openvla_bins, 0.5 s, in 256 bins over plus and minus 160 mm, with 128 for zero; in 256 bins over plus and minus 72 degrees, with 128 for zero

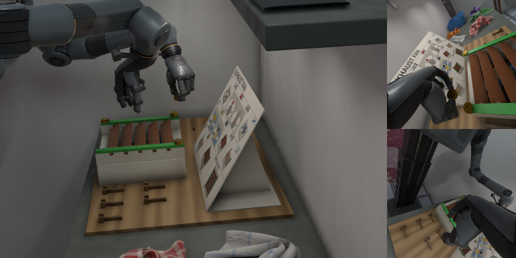R -151 -62 1407, 7 93 36, -54 -27 80, 38, tips 17 20 124, 26 74 125, 6 74 124, -13 40 67. L -42 -93 1814, 6 93 37, -54 -28 79, 9, tips 17 -28 107, 25 -62 109, 6 -45 63, -14 -42 57. Base. Camera 741, -5 -93 -36

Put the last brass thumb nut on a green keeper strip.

128 128 128 128 128 128 100 128 128 128 128 128 128 128 128 128 128 128 128 50 159 56 130 171 145 0 128 128 128 128 128 128 128 128 128 128 128 128 128 128 128
